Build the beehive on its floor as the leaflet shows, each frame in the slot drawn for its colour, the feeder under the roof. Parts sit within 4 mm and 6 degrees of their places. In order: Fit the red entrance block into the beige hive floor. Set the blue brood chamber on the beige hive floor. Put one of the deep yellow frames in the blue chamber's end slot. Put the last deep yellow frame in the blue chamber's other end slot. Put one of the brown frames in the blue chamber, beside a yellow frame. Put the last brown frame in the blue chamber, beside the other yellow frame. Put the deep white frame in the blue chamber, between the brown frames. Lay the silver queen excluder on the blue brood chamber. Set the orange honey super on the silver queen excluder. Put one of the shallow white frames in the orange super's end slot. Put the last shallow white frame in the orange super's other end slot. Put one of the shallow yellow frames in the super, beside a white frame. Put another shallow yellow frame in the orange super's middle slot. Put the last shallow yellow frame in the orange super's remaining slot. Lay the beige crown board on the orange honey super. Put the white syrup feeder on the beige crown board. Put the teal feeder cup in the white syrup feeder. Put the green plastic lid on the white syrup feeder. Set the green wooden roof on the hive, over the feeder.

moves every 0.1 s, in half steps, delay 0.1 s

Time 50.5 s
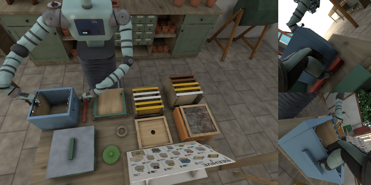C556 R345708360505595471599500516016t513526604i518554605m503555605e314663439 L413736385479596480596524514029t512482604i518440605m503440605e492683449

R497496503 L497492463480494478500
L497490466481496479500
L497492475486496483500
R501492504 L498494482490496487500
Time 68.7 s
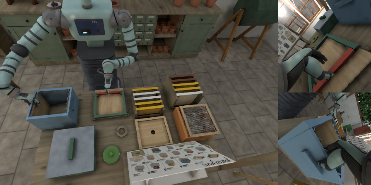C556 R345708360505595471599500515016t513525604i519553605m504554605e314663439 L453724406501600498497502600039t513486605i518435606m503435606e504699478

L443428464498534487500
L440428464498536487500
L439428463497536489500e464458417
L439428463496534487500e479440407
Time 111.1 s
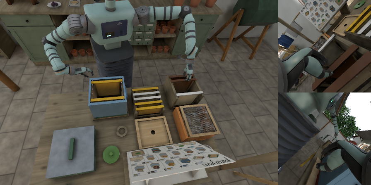C556 R420705428546588511585452521030t512517605i518560605m504560606e343673477 L604694421500600500485500599026t513480604i518441605m503441605e592615508

L497498500
L496498501
hold
hold
hold
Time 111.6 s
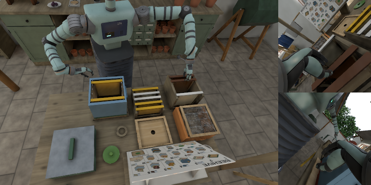C556 R420705428546588511585452521030t512517605i518560605m504560606e343673477 L603694421500600500485500599026t513480604i518441605m503441605e592615508

L500514503
L501530504
L501530501
L499524501
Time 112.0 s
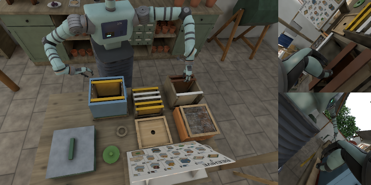C556 R420705428546588511585452521030t512517605i518560605m504560606e343673477 L604699422500600500485500599026t513480604i518441605m503441605e593617507

L499512501
hold
hold
Lt500498500i500503500m500503500
Lt500495500i500506500m500505500
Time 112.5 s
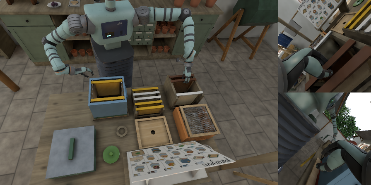C556 R420705428546588511585452521030t512517605i518560605m504560606e343673477 L604701422500600500485500599026t513480604i518442605m503441605e593618506

Lm500505500
Lt500496500i500506500m500505500
Lt500496500i500501500m500505500
Lt500498499i500503499m500501499
Lt500492498i500506498m500502499
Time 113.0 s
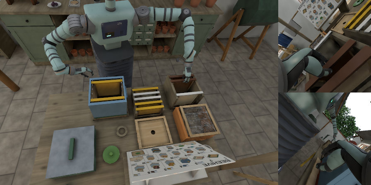C556 R420705428546588511585452521030t512517605i518560605m504560606e343673477 L604701422500600500485500599016t513476604i518447605m503446605e593618506

Lt501486496i499510497m500504498
L500494503t501484495i499511496m500505498
L500480503t501483495i499511496m500505498
L499460501i500512496m500506498
L499436501t502484495
L496418501
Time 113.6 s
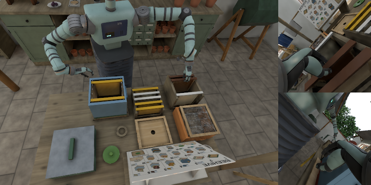C556 R420705427546588512585452521030t512517605i518560605m504560606e343673477 L604697422500600500485500599015t512475604i517448605m503447605e593616508

L499402501e493462524
L499392501
L494388500
L490390499500500500500
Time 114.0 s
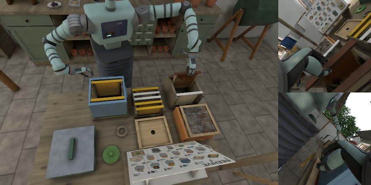C556 R420705428546588511585452521030t512517605i518560605m504560606e343673477 L604674422500600500485500599015t513475604i518448605m503447605e591608515

L483390497
L473392493
L456400488
L440410481
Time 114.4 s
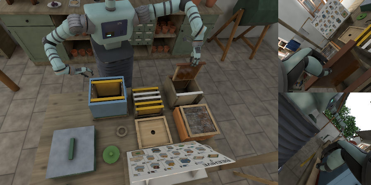C556 R420705428546588511585452521030t512517605i518560605m504560606e343673477 L599651420500600500485500599015t513475604i518448605m503447605e589602516

L425426477e490470476
L413442474
L405458471
L399474469
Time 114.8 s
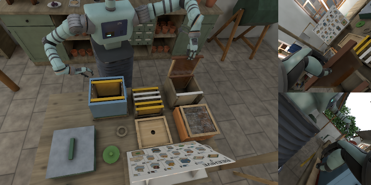C556 R420705428546588511585452521030t512517605i518560605m504560606e343673477 L582637415500600500485500599015t513475604i518448605m503447605e587596510

L396486469
L396494469
L396500469e477474441
L398502470e470472437
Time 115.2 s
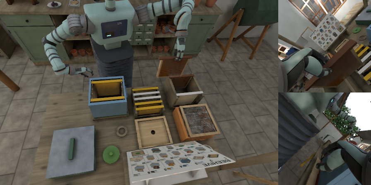C556 R420705427546588511585452521030t512517605i518560605m504560606e343672477 L559635407500600500485500599015t513475604i518448605m503447605e583591497

L398502470e465474435
L396502472
L396500469
L398500470
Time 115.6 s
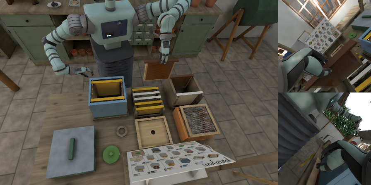C556 R420705427546588512585452521030t512517605i518560605m504560606e343673477 L537636400501600500485500599015t513475604i518448605m503447605e574586482

L398502470
L398502470
L398500470
L398500470
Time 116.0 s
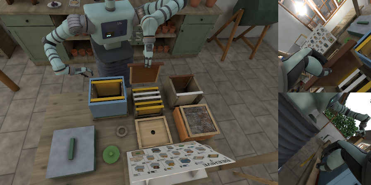C556 R420705427546588512585452521030t512517605i518560605m504560606e343673477 L514637392501600501485499599015t513475604i518448605m503447605e560582467

L401500470e419492446
L401502470e415496450
L401502470e412504453
L401502470e410512457
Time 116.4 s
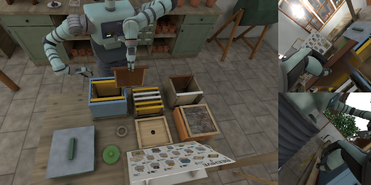C556 R420705427546588512585452521030t512517605i518560605m504560606e343672477 L494638385501600501485499599015t513475604i518448605m503447605e545581458

L402504471e410518463
L409504473e412522467
L422506477e422524474
L436508482e435524481
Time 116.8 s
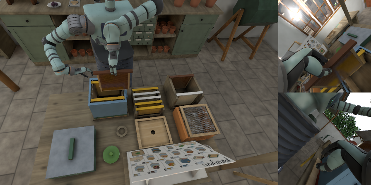C556 R419705427546588512585452521030t512517605i518560605m504560606e343672477 L470640377501600501485499599015t513475604i518448605m503447605e521586448

L459514488
L482516493
L496510499
hold
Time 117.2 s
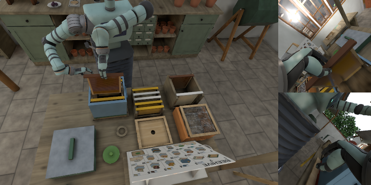C556 R419705427546588512585452521030t512517605i518560605m504560606e343673477 L461644375501600501485500599015t513475604i518448605m503447605e515589446

hold
hold
hold
hold
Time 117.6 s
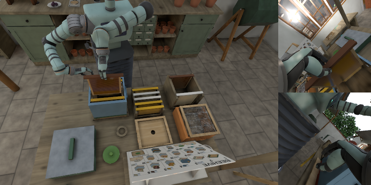C556 R420705427546588512585452521030t512517605i518560605m504560606e343673477 L461644375500600500485500599015t513475604i518448605m503447605e515589446

hold
L504496504
hold
hold
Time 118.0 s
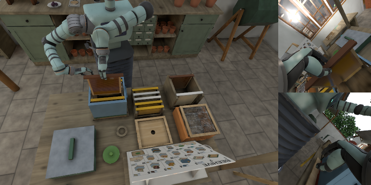C556 R420705427546588512585452521030t512517605i518560605m504560606e343673477 L462644375500600500485500599015t513475604i518448605m503447605e515589446

hold
L501518504
L504542504499500501500t503483494
L504564504
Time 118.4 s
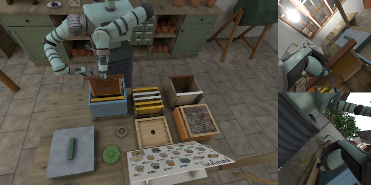C556 R419705427546588512585452521030t512517605i518560605m504560606e343672477 L462648375500600500485500599015t513475604i518448605m503447605e516590446

L503578503
L500586503
L500588503
L501586504e487544485
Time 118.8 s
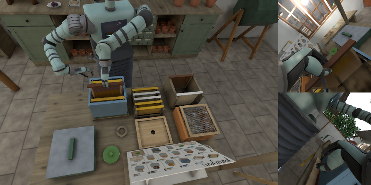C556 R420705427546588512585452521030t512517605i518560605m504560606e343673477 L462669375500600500485500599015t514475604i518448605m503447605e515600441

L501578504e486540489
L501566504
L501554504
L503540503
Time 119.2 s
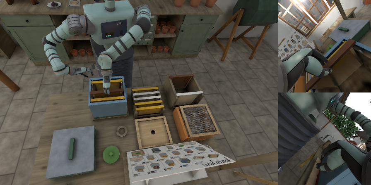C556 R420705427546588512585452521030t512517605i518560605m504560606e343673477 L462685375500600500485500599015t514475604i518448605m503447605e513608439

L501526501
L500512503
Lt501484495m501506498
hold
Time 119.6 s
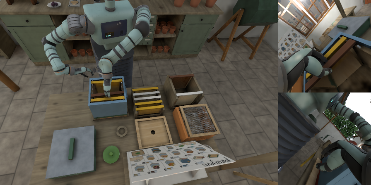C556 R420705427546588511585452521030t512517605i518560605m504560606e343673477 L462689375500600499485501599015t514475604i518448605m503447605e513611438

hold
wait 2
L500498503t500491498i499506499m500503499
L500500503t500499500i500499500m500499500
L501498501t500501500
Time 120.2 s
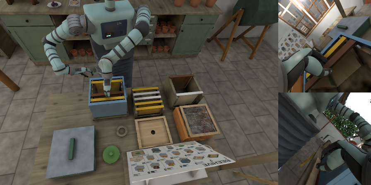C556 R420705427546588511585452521030t512517605i518560605m504560606e343673477 L462689375500600499485501599016t513476605i518448606m504448605e512611438

Lt500501500i500498500m500498500
L501496501t500502500i500498500m500497500
L503492503t500502499i500497499m500496500
L503482503t500503499i500497499m500495500
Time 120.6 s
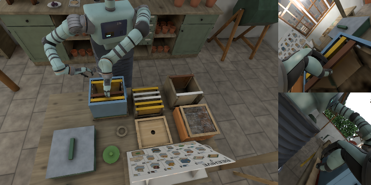C556 R420705427546588512585452521030t512517605i518560605m504560606e343673477 L462689375500600499485500599020t513478605i518445606m504446605e513611438

L500470503t500501500i500498500m500496500
L500458503i500498500
L501456504m500499500
L501472504
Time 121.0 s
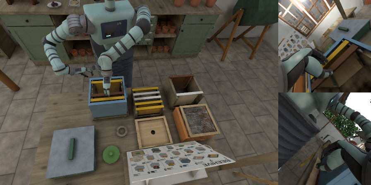C556 R420705427546588512585452521030t512517605i518560605m504560606e343673477 L462681375500600499485501599025t513480605i518443605m503441605e514606439

hold
hold
Lt499500500
hold
Le518530493
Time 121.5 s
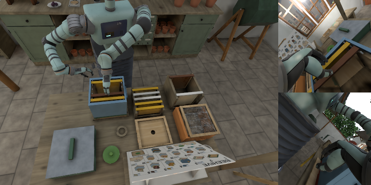C556 R420705427546588512585452521030t512517605i518560605m504560606e343673477 L462680375500600500485500599025t513480605i518442605m503441605e514606439

Le537566485
Le538582487
L501498501e528588491
Le517594497
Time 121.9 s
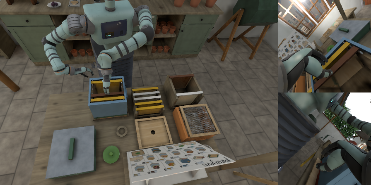C556 R420705427546588512585452521030t512517605i518560605m504560606e343673477 L462680375500600500485500599025t512480605i518442605m503441605e522622437

Le509598503
Le497596509
L503500503e489588511
Le489554509
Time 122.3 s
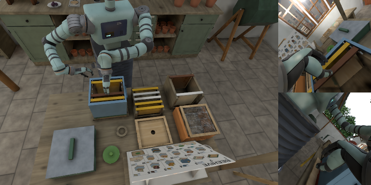C556 R419705427546588511585452521030t512517605i518560605m504560606e343672477 L462680375499600500485500599025t512480605i518442605m504441605e522641438

hold
hold
hold
L523490514i499499500
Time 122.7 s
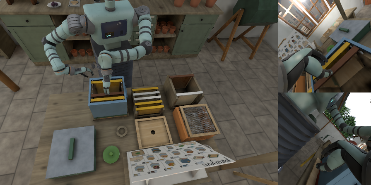C556 R420705427546588512585452521030t512517605i518560605m504560606e343673477 L462680375500600500485500599025t512480605i518442605m503441605e522644439

L547486523
L568490530500498500500
L584496534
L592500540
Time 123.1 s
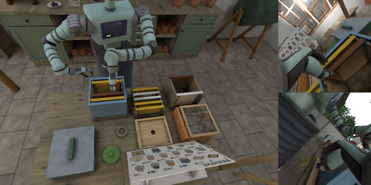C556 R420705427546588512585452521030t512517605i518560605m504560606e343673477 L476679380499600499484501599026t512480605i517441605m504441605e537646442

L597502541
L598504543
L598504543
L598506543
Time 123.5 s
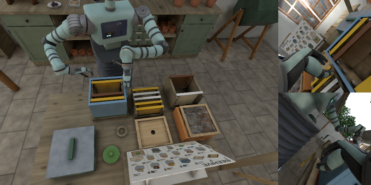C556 R420705427546588512585452521030t512517605i518560605m504560606e343673477 L494680388499600499484501599026t512480605i517441605m503441605e552649448

L599506541
L598506540
L598506543
L598506543
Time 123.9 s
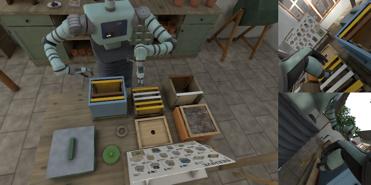C556 R420705427546588512585452521030t512517605i518560605m504560606e343673477 L518682398499600499484501599026t512480605i517441605m503441605e573651466

L597506541
L597506541
L597506541
L597506541
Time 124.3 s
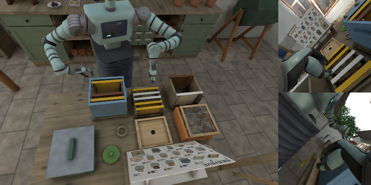C556 R420705427546588512585452521030t512517605i518560605m504560606e343673477 L537683406499600499484501599026t512480605i517441605m503441605e583650481

L597506541
L595506540
L595506540
L595504540
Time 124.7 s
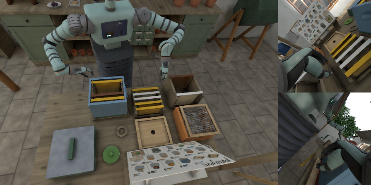C556 R420705428546588511585452521030t512517605i518560605m504560606e343673477 L560685416499600499484501599026t512480605i517441605m503441605e592644505

L595506540
L595506540
L595508540
L592510540
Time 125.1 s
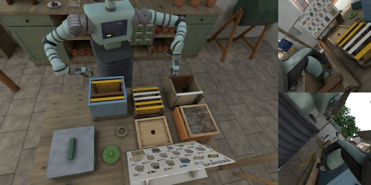C556 R420705428546588511585452521030t512517605i518560605m504560606e343673477 L582687425499600499484500599026t512480605i517441605m503441605e593636520

L588510539
L577510533
L563512528
L541518518
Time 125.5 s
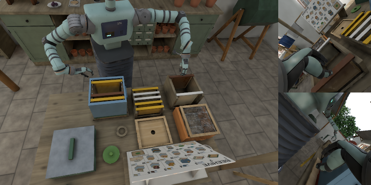C556 R420705428546588511585452521030t512517605i518560605m504560606e343673477 L599691432499600499484501599026t512480605i517441605m503441605e593632527

L521522510
L507514504
hold
hold
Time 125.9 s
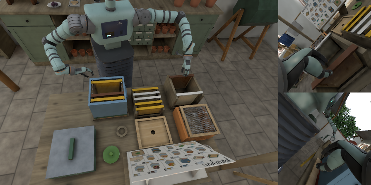C556 R420705428546588511585452521030t512517605i518560605m504560606e343673477 L602694433499600500484500599026t512480605i517441605m503441605e593634527

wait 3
L497498500
hold
hold
L497496503
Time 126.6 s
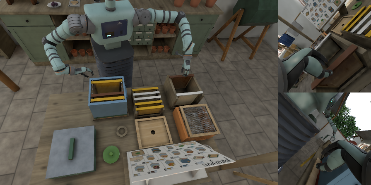C556 R420705428546588511585452521030t512517605i518560605m504560606e343673477 L602694433500600500484500599026t512480605i517441605m503441605e593634527

hold
L499498501
L500514500
L501528499501500499500
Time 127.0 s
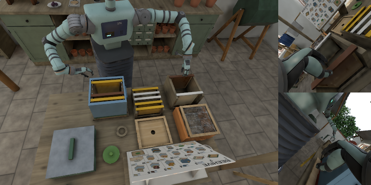C556 R420705428546588511585452521030t512517605i518560605m504560606e343673477 L602695433500600499484500599026t512480605i517441605m503441605e593634527

L501528499
L500522500
L499512501
hold
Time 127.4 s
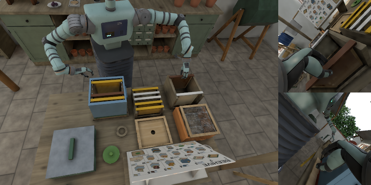C556 R420705428546588511585452521030t512517605i518560605m504560606e343673477 L602701432500600500484500599026t512480605i517441605m503441605e593638526

hold
hold
Lt500494500i500504500m500505500
hold
hold
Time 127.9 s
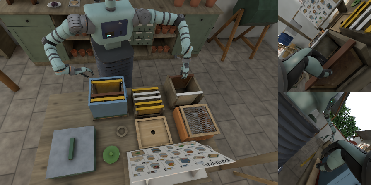C556 R420705428546588511585452521030t512517605i518560605m504560606e343673477 L602701432500600500484500599019t512476605i517444605m504445605e593638526

Li500504500m500505500
Lt500500499m500499500
Lt500498499i501500500m500501499
Lt501491498i500502499m500502499
Lt502485496i500506498m500505498
Lt502482494i499509497m500506498
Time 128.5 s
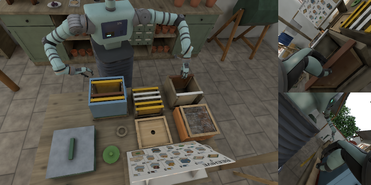C556 R420705428546588511585452521030t512517605i518560605m504560606e343673477 L602701432500600500484500599017t513475604i518446605m503445605e593638526

hold
L499486501t501485495i500510497m500507498
L499470501
L499450501
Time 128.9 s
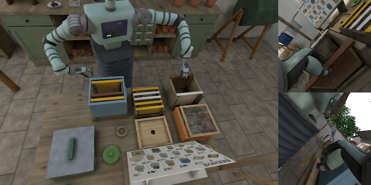C556 R420705428546588511585452521030t512517605i518560605m504560606e343673477 L602700432500600500484500599015t513473604i518446605m503446605e593637526

L497428503
L497410503
L499396501
L497390500
